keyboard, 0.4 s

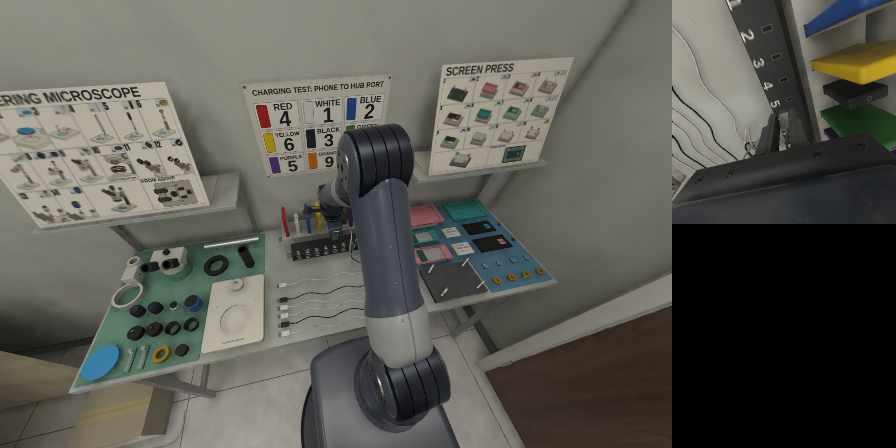R -6 656 536, 3 99 13, -18 -12 98, 15. Base. Head -12 48. Camera 762, 0 74 67, 100 0 0

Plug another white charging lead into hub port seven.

> d50 f21 w24 i5 e1 l17 x15
